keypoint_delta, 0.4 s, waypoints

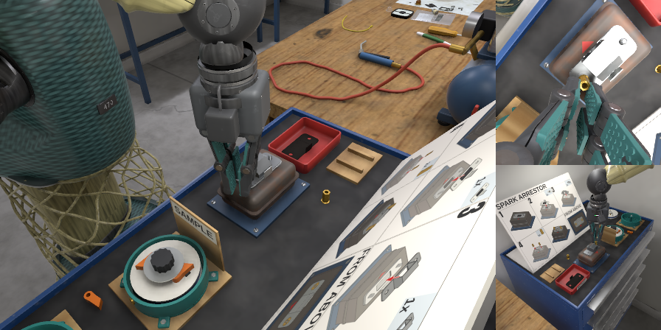R -30 348 368, 1 100 1, 97 -1 -25, 9. Camera 438, -4 67 74, 100 5 0

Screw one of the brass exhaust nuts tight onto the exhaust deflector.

R487500510517500509481500488
